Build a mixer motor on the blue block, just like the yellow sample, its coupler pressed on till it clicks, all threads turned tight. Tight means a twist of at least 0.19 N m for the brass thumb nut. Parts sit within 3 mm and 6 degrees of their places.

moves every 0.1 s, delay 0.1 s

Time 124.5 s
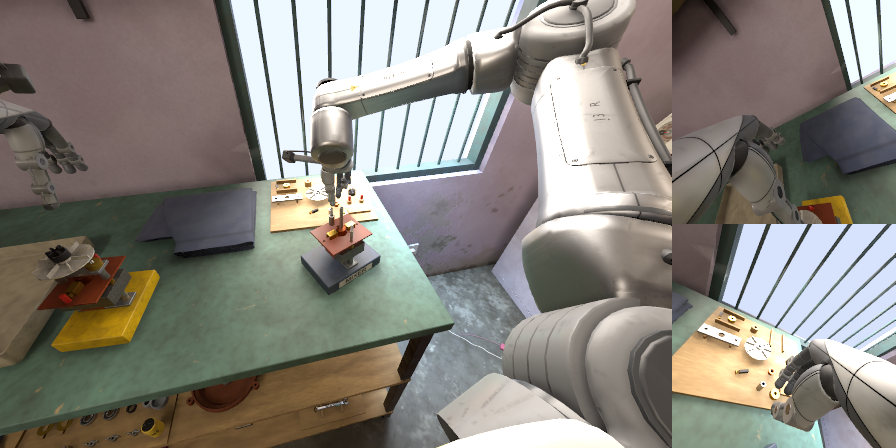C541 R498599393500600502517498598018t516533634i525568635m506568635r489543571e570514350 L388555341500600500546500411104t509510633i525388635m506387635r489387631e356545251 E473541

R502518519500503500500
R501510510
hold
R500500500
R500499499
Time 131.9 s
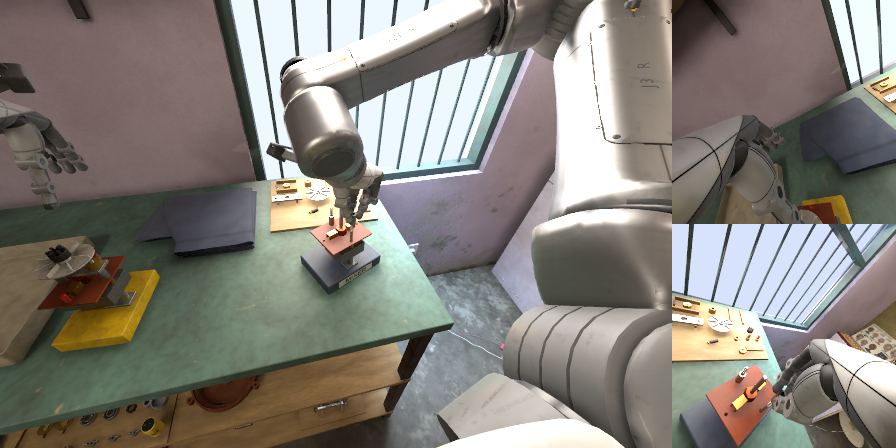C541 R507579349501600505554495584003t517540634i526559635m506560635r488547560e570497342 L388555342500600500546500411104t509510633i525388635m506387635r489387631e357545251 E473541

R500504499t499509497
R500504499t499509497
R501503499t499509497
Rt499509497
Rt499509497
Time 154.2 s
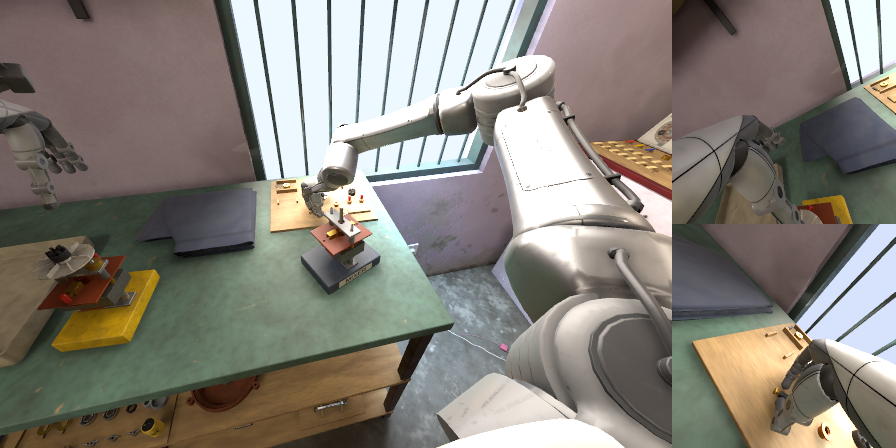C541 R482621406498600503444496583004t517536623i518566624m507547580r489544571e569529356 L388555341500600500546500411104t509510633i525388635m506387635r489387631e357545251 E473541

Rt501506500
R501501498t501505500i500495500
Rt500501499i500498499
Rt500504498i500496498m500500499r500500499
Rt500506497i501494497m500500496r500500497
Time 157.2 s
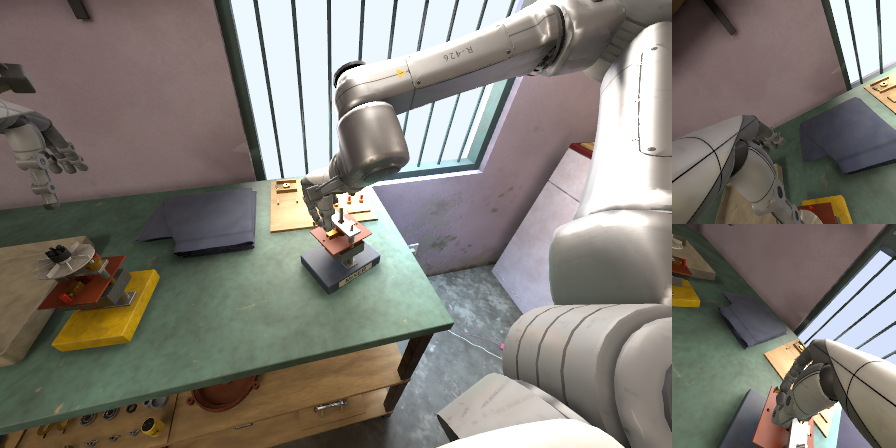C541 R491585349498600504444495583000t518542622i519560623m507548568r489547560e587503339 L388555342500600500546500411104t509510633i525388635m506387635r489387631e357545251 E473541

R501522498t500505498e491509510
R500515498t499505498
R500507499t499505498
Rt499505498
Rt499505498
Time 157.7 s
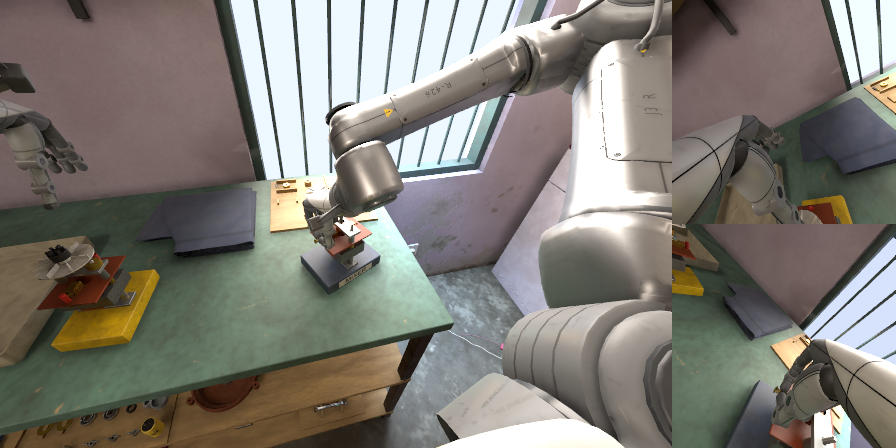C541 R491596349498600504444496583000t518542622i519560623m507548568r489547560e583507343 L388555342500600500546500411104t509510633i525388635m506387635r489387631e357545251 E473541

Rt499505498
Rt499505498
Rt499505498
Rt499505498
Rt499505498
R501500499500501500500t499505498
R501501499500507501500t499505498
R500503500500513501500t499505498
R500503501500516500500t499505498
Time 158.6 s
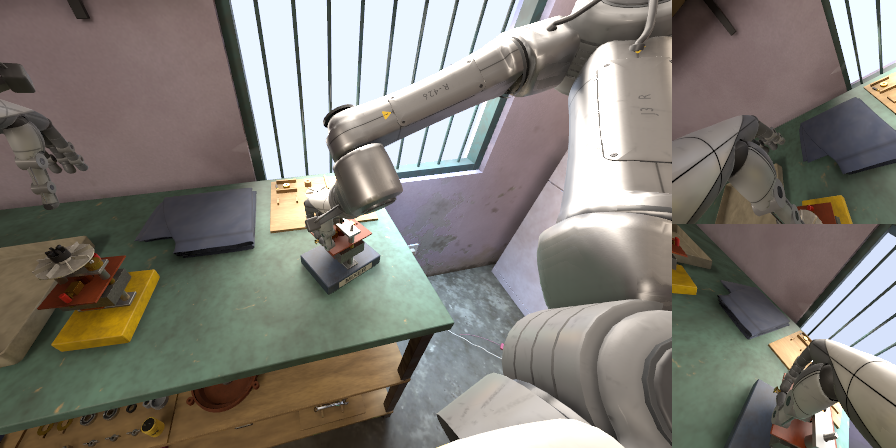C541 R491597349497600504452496588000t518542622i519560623m507548568r489547560e580508344 L388555342500600500546500411104t509510633i525388635m506387635r489387631e356545251 E473541

R500502501500516500500t499505498
R501501501500510500500t499505498
R503501501t499505498
R503500501t499505498
R502500501t499505498
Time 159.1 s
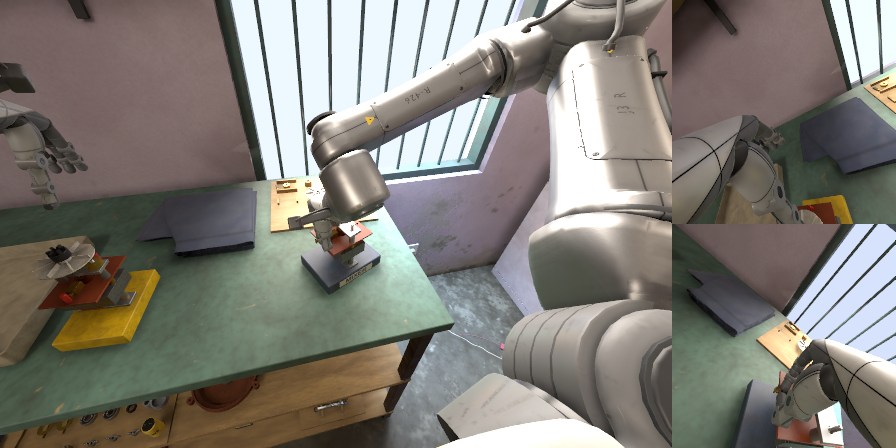C541 R492597350498600504466496594000t518542622i519560623m507548568r489547560e576508346 L388555342500600500546500411104t509510633i525388635m506387635r489387631e357545251 E473541

R500500502t499505498
R500500502500498500500t499505498
R500500500500493500500t499505498
R502500499500488500500t499506498
R503500498500487500500t499506498e516501494
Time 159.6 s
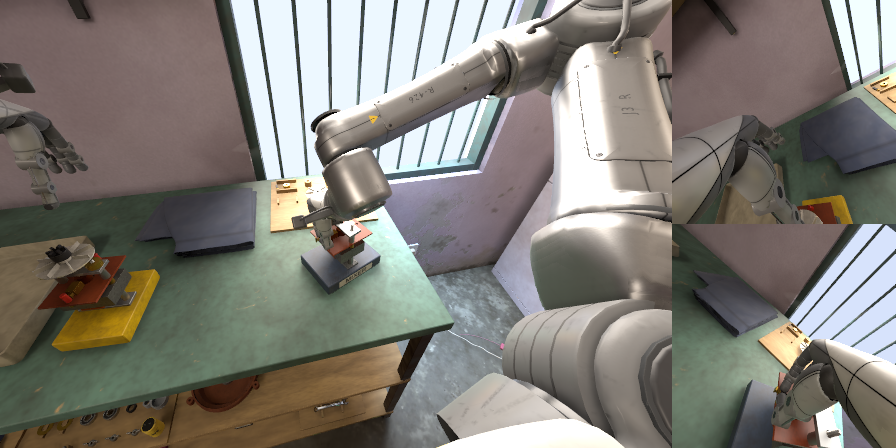C541 R492597351498600504457496590000t518541622i519560623m507548568r489547560e579508345 L388555342500600500546500411104t509510633i525388635m506387635r489387631e357545251 E473541

R504500499500488500500t499506498
R503500499500491500500t499506498
R503500499500494501500t499506498
Rt499506498
R501500499499499500500t499506498
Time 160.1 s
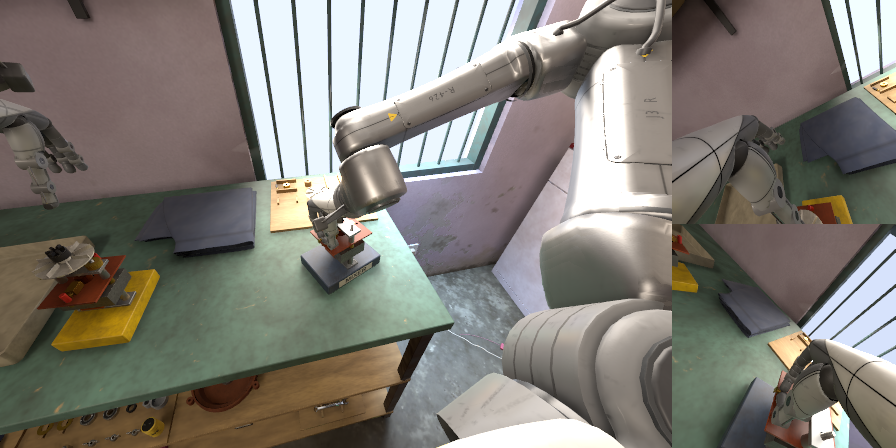C541 R493597350498600504445495583000t518542622i519560623m507548568r489547560e585508343 L388555342500600500546500411104t509510633i525388635m506387635r489387631e357545251 E473541

Rt499506498
Rt499506498
Rt499506498
Rt499505498i501496498
Rt499502499i500498499
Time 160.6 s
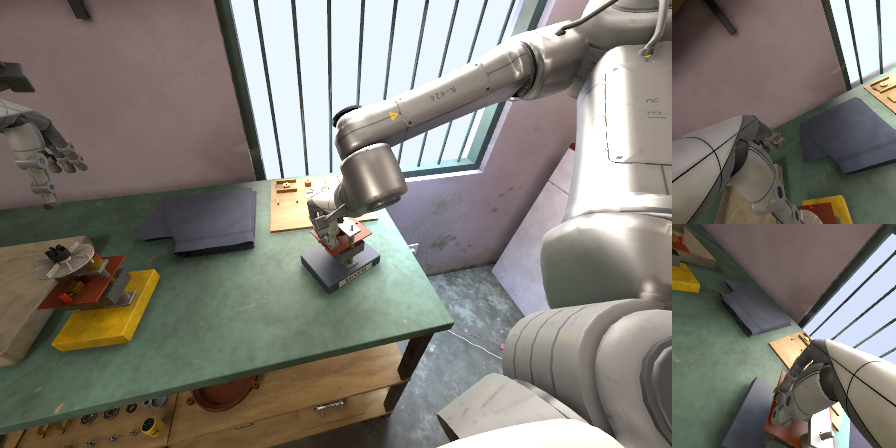C541 R493597350498600504444496583000t518542622i519560623m507548568r489547560e585508343 L388555342500600500546500411104t509510633i525388635m506387635r489387631e357545251 E473541

Rt500499500i500501500
R501500499
Rt500499500i500501500
Rt500499500i500501500
R500500499t500498500i500502500
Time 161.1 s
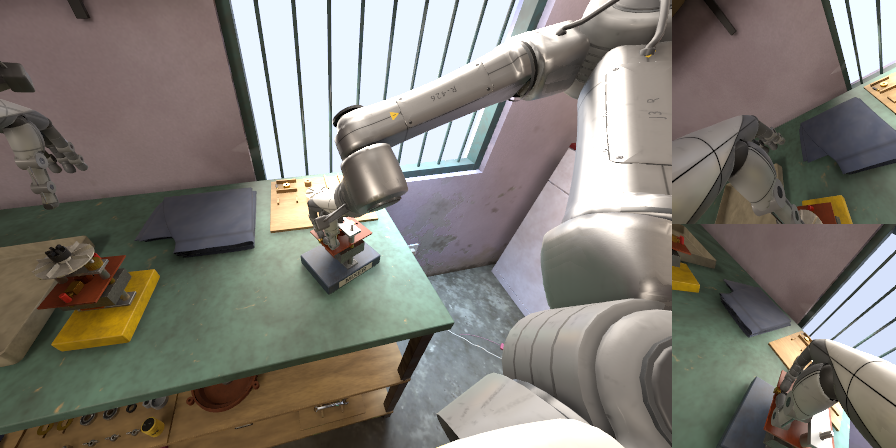C541 R493597350498600504444496583000t518540622i519562623m507548568r489547560e585508343 L388555342500600500546500411104t509510633i525388635m506387635r489387631e357545251 E473541

R499498498t499494500i499506500m500499503r500499502
R498497497501500501500i499505500m500499506r500497505
R494497494m500498508r500497509
R490498491t500499500m500500507
R490499491m499500506r500499505
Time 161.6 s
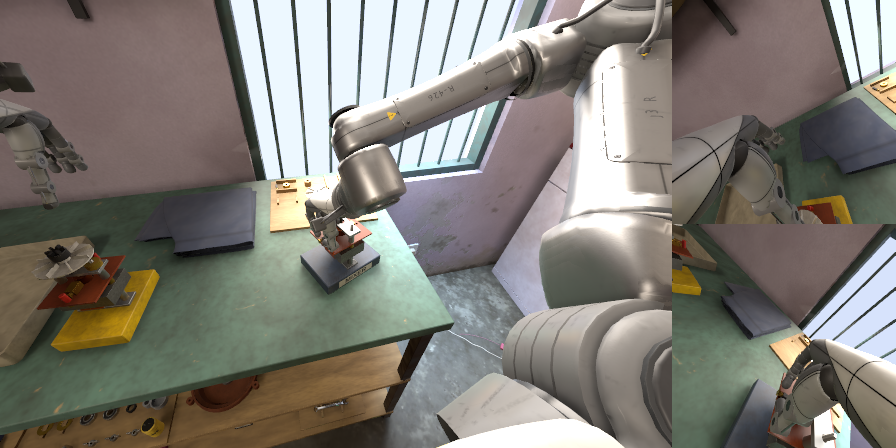C541 R491596349497600504444495583006t517534622i518567623m507546575r489544567e584508343 L388555342500600500546500411104t509510633i525388635m506387635r489387631e356545251 E473541

R492499493m500500502
R495499495m500500502r500500502
Rm500501502
hold
hold
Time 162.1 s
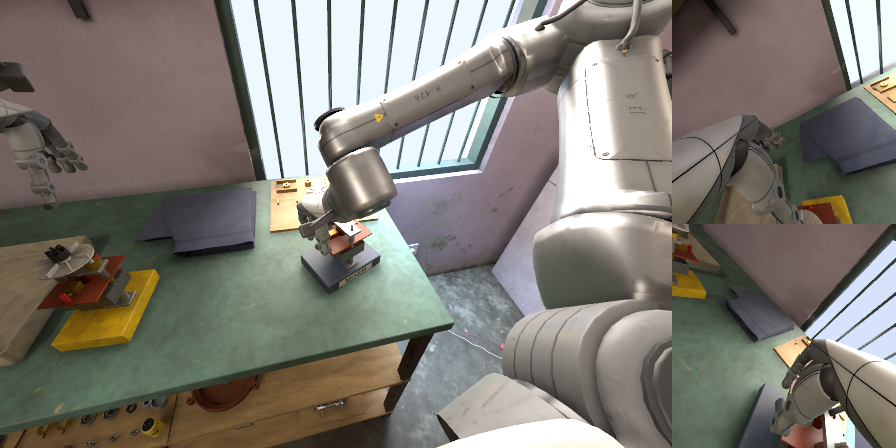C541 R488596347497600504444495583007t517534622i518568624m507547580r489543571e579507345 L388555342500600500546500411104t509510633i525388635m506387635r489387631e357545251 E473541

hold
R500500499
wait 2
Rt500501500i500499500
R501500499t501505500i501496500
Ri501495500
R501499500t501505500i501495500
Rt501505500i500495500
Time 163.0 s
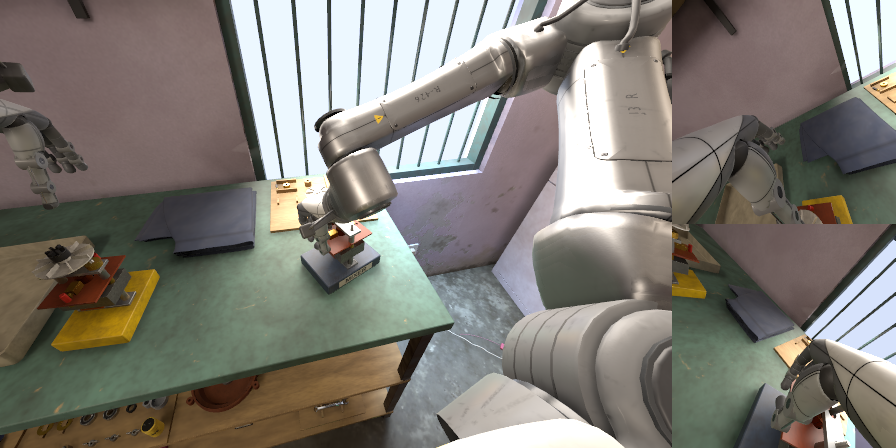C541 R488596347497600504444495583000t518539622i519563624m507547580r489543571e579508345 L388555342500600500546500411104t509510633i525388635m506387635r489387631e357545251 E473541

Rt501505500i500495500
Rt501505500i500495500
Rt501504500i501495500
Rt500502499i500497499r500500499
Rt501504499i501496498m500500497r500500497
R501499499r500500497
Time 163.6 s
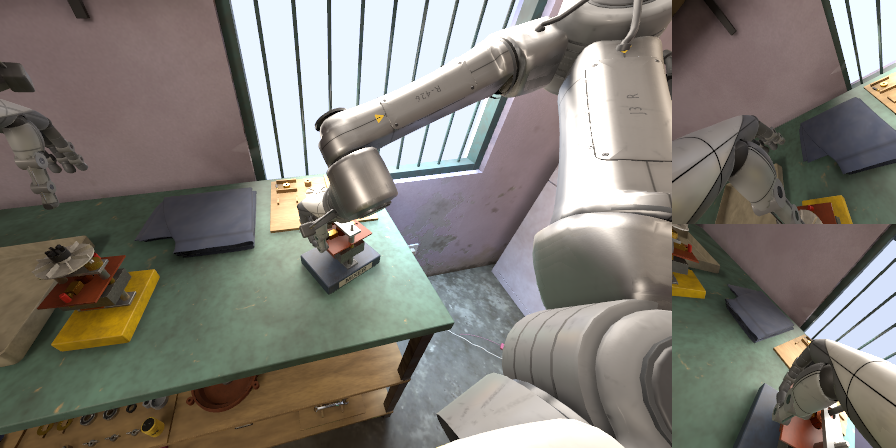C541 R488596347497600504444495583000t519544622i519558624m507547580r489543571e579507345 L388555342500600500546500411104t509510633i525388635m506387635r489387631e357545251 E473541

R502499500m500500496r500500497
R503500501m500500497r500501497
R504500502m500500497
R506499502r500501498
R507499503
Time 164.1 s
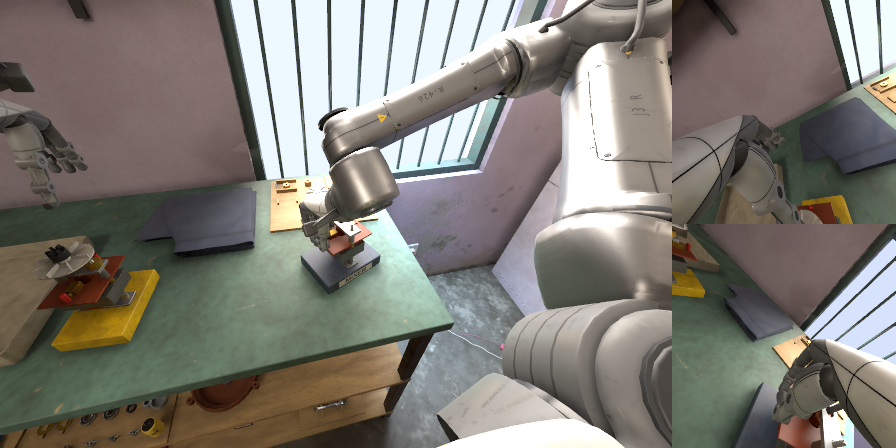C541 R490596348497600504444495583000t519545623i520558624m507547574r489544566e582508344 L388555342500600500546500411104t509510633i525388635m506387635r489387631e357545251 E473541

R507499504
R506499504t500503498i500497498
R505499503
R504500502
R503500501t501502499i501498499e501498499
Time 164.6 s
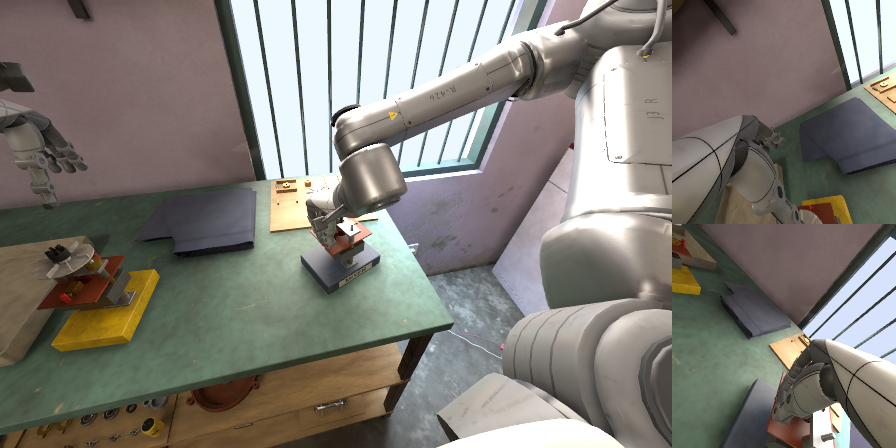C541 R493596350497600504444495583000t519545622i519558624m507547574r489545565e585509343 L388555342500600500546500411104t509510633i525388635m506387635r489387631e357545251 E473541

R502499500
hold
Ri500497498
Rt501503499m500500499
Rt501504499i500496498r500500499
R500494499i500496499m500500498
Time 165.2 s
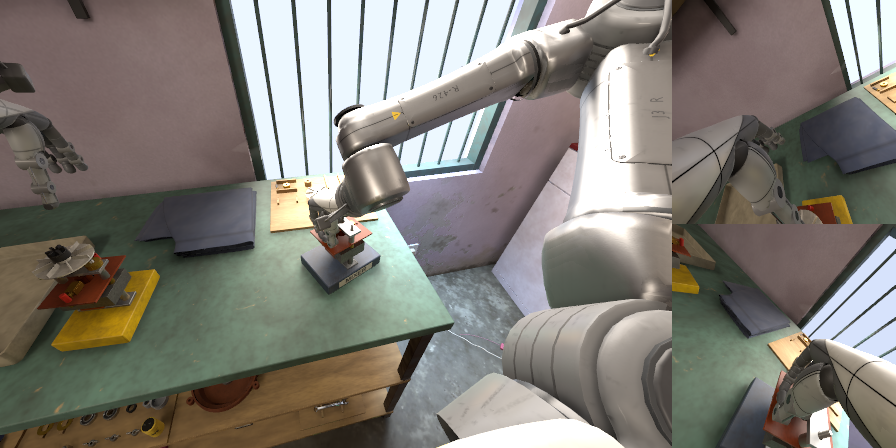C541 R493597350497600504444495583000t519545622i520558623m507547573r489545565e586508342 L388555342500600500546500411104t509510633i525388635m506387635r489387631e357545251 E473541

R501487499m500500499
R501478499
R500470499m500500501r500500501
R500465499
R500464500
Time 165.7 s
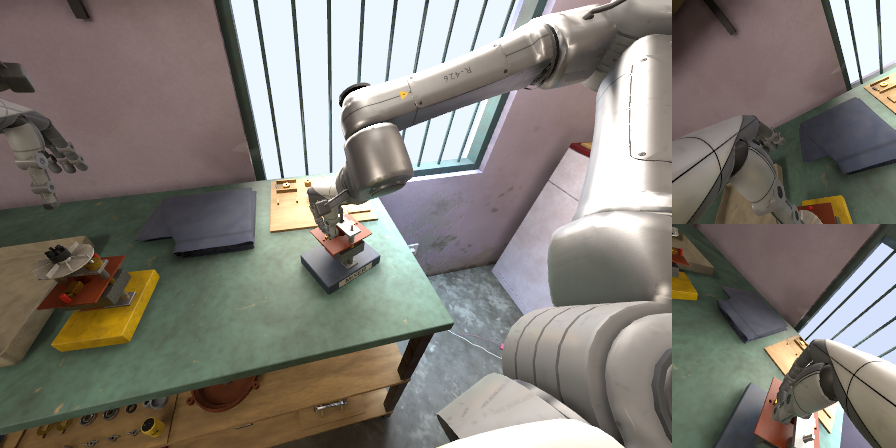C541 R493586350497600505445495583000t519545622i519557624m507547573r489545565e590504337 L388555342500600500546500411104t509510633i525388635m506387635r489387631e356545251 E473541

R502466505i501496498
R504470511500501500500r500500499e510494490
R506482520499502500500
R509497529499503500500
R511512537500504500500t500503499i500497498
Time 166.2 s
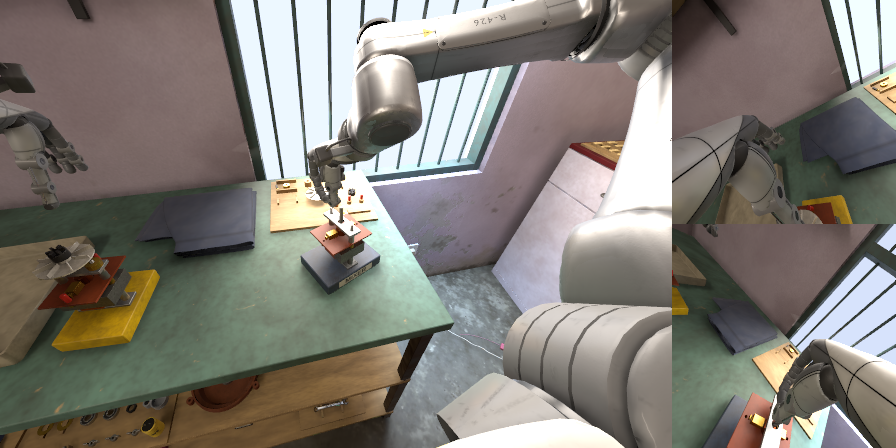C541 R495573357497600504446495584000t519545622i520557624m507547573r489545564e596503333 L388555342500600500546500411104t509510633i525388635m506387635r489387631e356545251 E473541

R513521542500504500500r500500501
R513526544500504500500
R513527543500504500500i501498499
R513527543500504500500t501502499e494511510
R513527543501504500500
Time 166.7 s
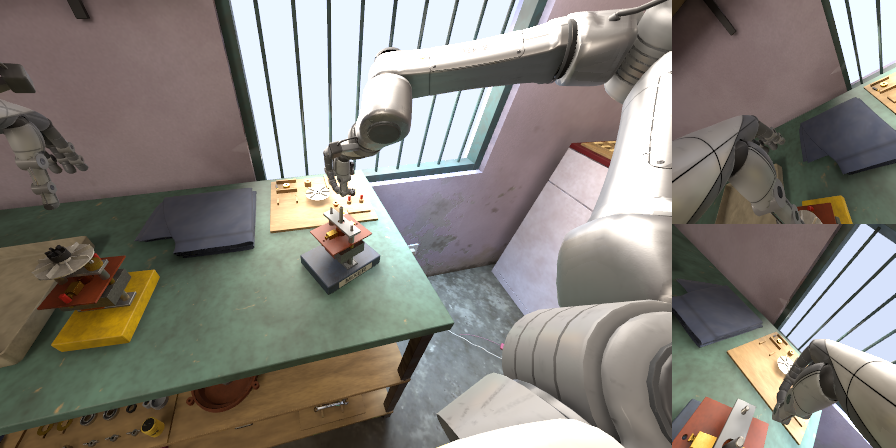C541 R502585380498600502452497588000t519545622i520558624m507547573r489545565e596510337 L388555342500600500546500411104t509510633i525388635m506387635r489387631e356545251 E473541

R513527543501504500500
R513527543500504500500
R513527543500505500500
R513527543501505500500
R512525540501504500500
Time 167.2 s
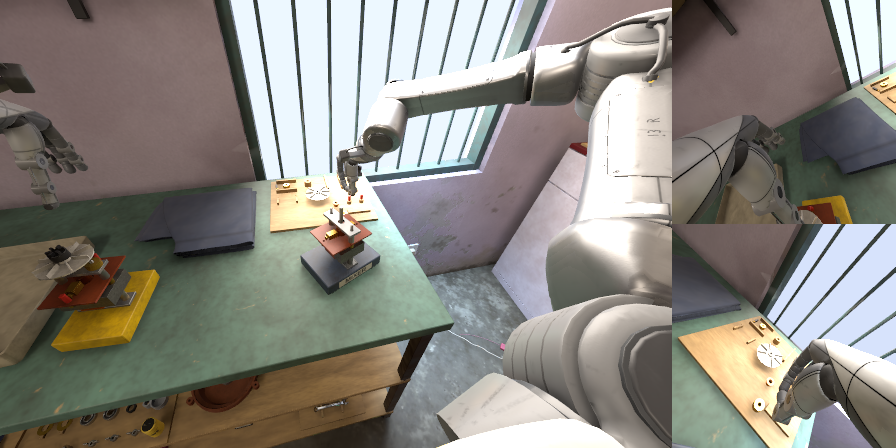C541 R508600403499600501459499591000t519545622i520558624m507547573r489545565e592518343 L388555341500600500546500411104t509510633i525388635m506387635r489387631e356545251 E473541

R511523536501503500500
R508517527501502500500e487512511
R505510517501502500500e489507508
R501503507
R500501502
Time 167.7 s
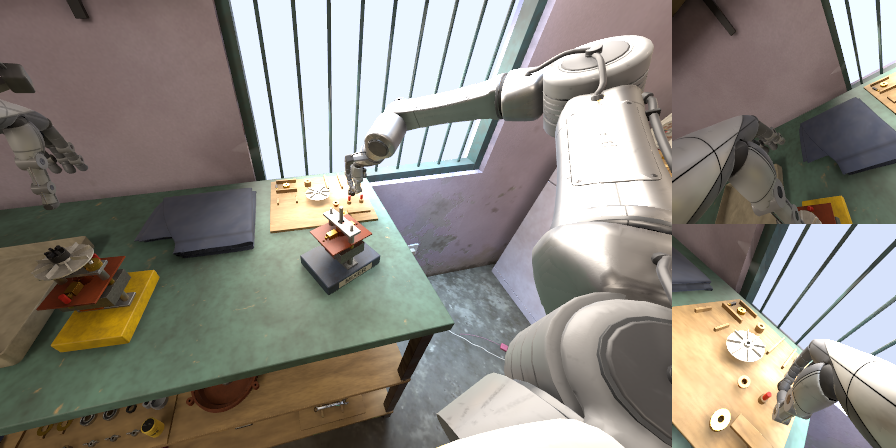C541 R513609418500600501463499593000t519545622i520558624m507547573r489545565e587523347 L388556341500600500546500411104t509510633i525388635m506387635r489387631e356545251 E473541

hold
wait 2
Rt500502499
hold
R499498498
Ri500498499
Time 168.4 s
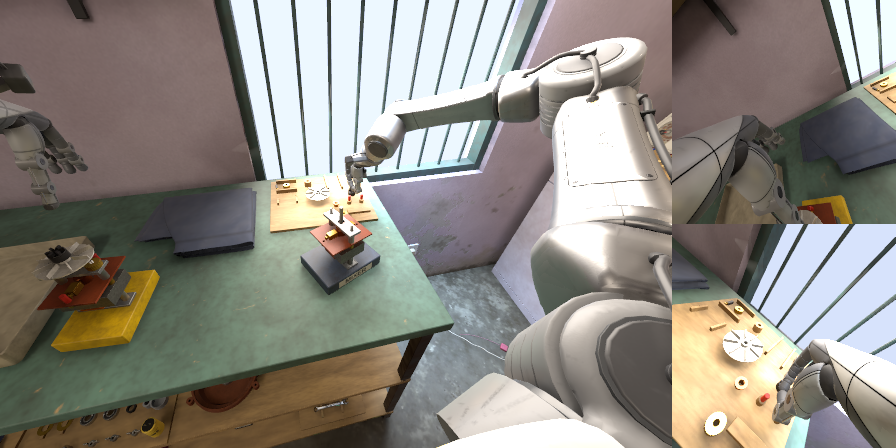C541 R513609419499600502464498593000t519545622i520558624m507547573r489545565e587523348 L388556341500600500546500411104t509510633i525388635m506387635r489387631e356545251 E473541

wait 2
R499500498t500501499i500499499m500500501
R498500498t499496500i499503500m500500502r500499502
R497501497t498490500i499509500m500499504r500499505
R497501497t498488500i498511500m500499504r500499505
R498501498i499509500m500499504
